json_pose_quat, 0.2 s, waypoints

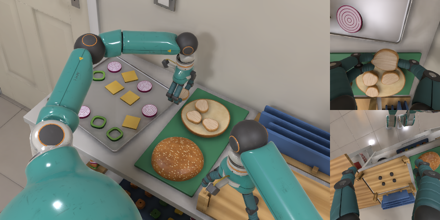R 323 -184 283, 0 0 -100, 0 100 0, 126, tips 0 -75 146, 12 74 147, -12 74 147. L 604 295 61, 0 0 -100, 96 27 1, 47, tips 0 34 131, 12 -31 130, -12 -29 130. Base. Camera -149 -472 1168, 44 50 -74, 78 -63 4
{"right": {"position": [0.323, -0.184, 0.283], "rotation": [0.000, 0.000, -1.000, 0.000], "gripper": 0.126, "thumb": [0.000, -0.075, 0.146], "index": [0.012, 0.074, 0.147], "middle": [-0.012, 0.074, 0.147]}, "left": {"position": [0.604, 0.295, 0.061], "rotation": [0.001, 0.603, 0.798, 0.002], "gripper": 0.047, "thumb": [0.000, 0.034, 0.131], "index": [0.012, -0.031, 0.130], "middle": [-0.012, -0.029, 0.130]}, "base": [0.000, 0.000, 0.000]}

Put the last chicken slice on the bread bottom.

{"left": {"position": [0.614, 0.274, 0.061], "rotation": [0.001, 0.538, 0.843, 0.002], "gripper": 0.032, "thumb": [0.000, 0.031, 0.130], "index": [0.012, -0.028, 0.130], "middle": [-0.012, -0.027, 0.130]}}
